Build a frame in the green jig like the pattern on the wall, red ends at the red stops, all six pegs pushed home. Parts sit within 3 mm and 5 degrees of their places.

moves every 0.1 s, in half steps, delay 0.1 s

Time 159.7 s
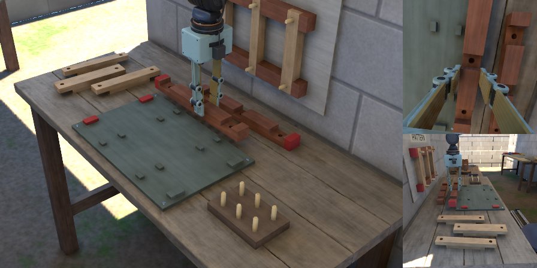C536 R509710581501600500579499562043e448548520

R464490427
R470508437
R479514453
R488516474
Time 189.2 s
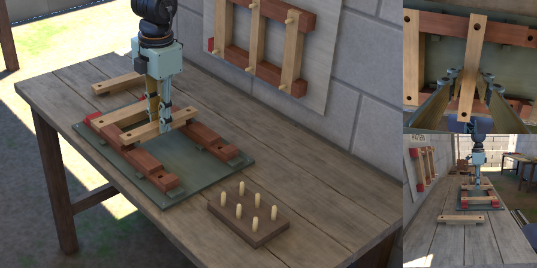C536 R477709555500600499562500421031e433524509

R502510500
R500510500
R500510500
R500512500
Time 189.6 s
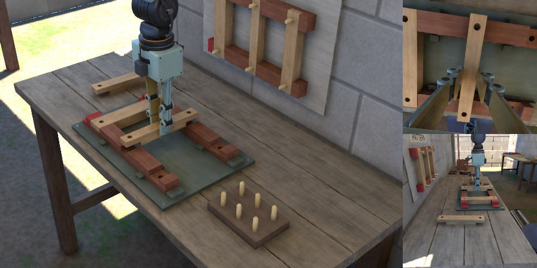C536 R477711555500600499562500421031e434526510

R500510500
R500512500
R500512500
R500512500
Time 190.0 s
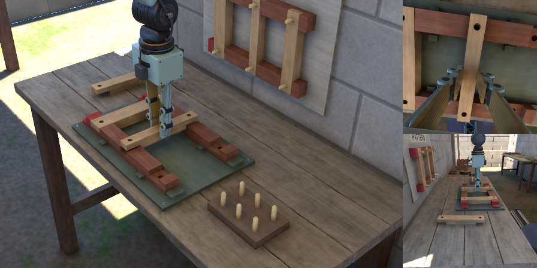C536 R477713555500600499562500421031e435527511

R500510500
R500510500
R500510500
R500510500
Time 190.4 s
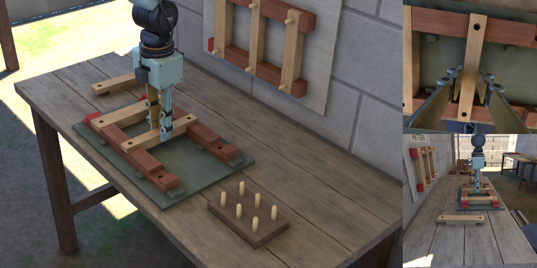C536 R477716555500600499562500422031e436529512

R500510500
R500512500
R500510500
hold
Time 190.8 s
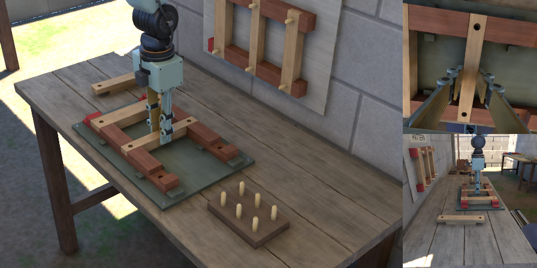C536 R477718555500600500562500421031e437530513

hold
R500506500500498500531
R500504500
R500502500
R500496500
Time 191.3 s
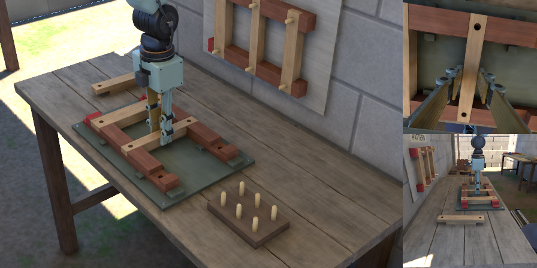C536 R477718555500600499562500422042e437531513

R500490500
R500484500
R500472500
R499464504
